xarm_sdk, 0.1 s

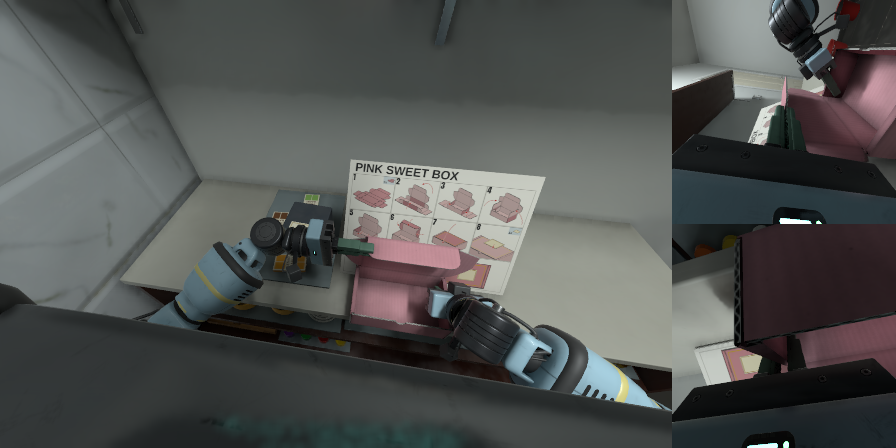R 413 -206 871, 67 -1 -74, 1 100 0, 9. L 407 -11 1018, -1 -100 1, 10 -1 -100, 2. Base. Head 9 49. Camera 119 12 1418, 65 10 -75, 15 -99 0
right.set_servo_cartesian([413.0, -205.7, 871.1, -179.8, 42.2, 179.7])
right.set_gripper_position(72)
left.set_servo_cartesian([407.0, -10.7, 1018.0, -89.7, 5.5, 179.6])
left.set_gripper_position(16)
base.move(0.0, 0.0, 0.0)
head.move(8.7, 48.7)

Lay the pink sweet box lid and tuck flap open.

right.set_servo_cartesian([412.7, -206.3, 870.4, -179.5, 42.1, 179.9])
right.set_gripper_position(51)
left.set_servo_cartesian([408.9, -10.4, 1017.9, -89.2, 9.1, 180.2])
left.set_gripper_position(0)
base.move(-0.1, 0.0, 0.0)
